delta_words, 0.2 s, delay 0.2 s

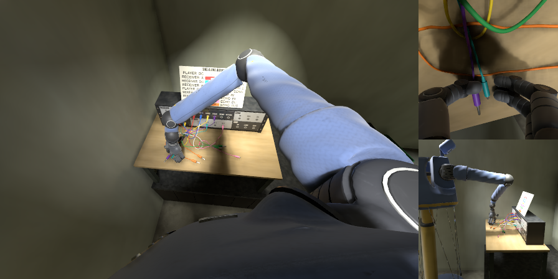R -237 849 492, -15 99 5, 77 15 -62, 20, tips 0 -23 158, 15 19 159, -15 21 160. Head -19 53. Camera 854, 1 80 60, 100 -1 0

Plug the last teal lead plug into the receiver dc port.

R right 1 down 3 ccw 1 close 5t500504500i500498502m500496500 E501500
